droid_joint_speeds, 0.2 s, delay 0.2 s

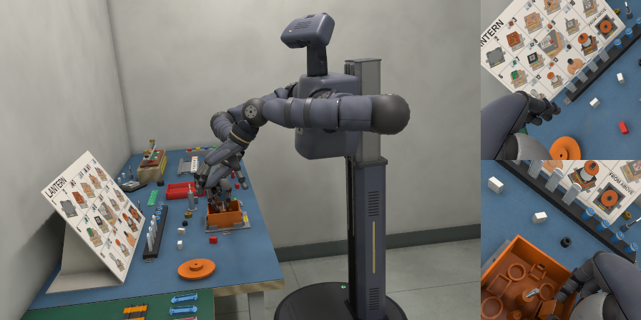R joints 77 -3 -93 97 48 -92 101, 427 145 47, -14 4 -99, 99 1 -14, 6, tips 15 32 124, 16 62 125, 7 45 63, -10 43 56, -22 42 51. L joints 56 101 -50 127 86 -57 22, 420 391 194, 0 0 -100, -99 17 0, 96, tips 15 12 123, 21 -106 124, 4 -106 125, -13 -107 122, -28 -104 102. Torso joints 637. Base. Camera 432 1473 555, -6 -96 -26, -99 8 -9

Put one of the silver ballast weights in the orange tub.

[-0.11, -0.24, -0.07, -0.15, -0.27, -0.35, -0.07, 1.00, 0.000, 0.000, 0.000, 0.000, 0.000, 0.000, 0.000, 0.000, 0.000, 0.000, 0.000, 0.000, 0.000, 0.000, 0.000, 0.01, -0.02, 0.03, 0.01, 0.00, -0.04, 0.02, 0.00, 0.000, 0.000, 0.000, 0.000, 0.000, 0.000, 0.000, 0.000, 0.000, 0.000, 0.000, 0.000, 0.000, 0.000, 0.000, -0.006, 0.000, 0.000, 0.00]
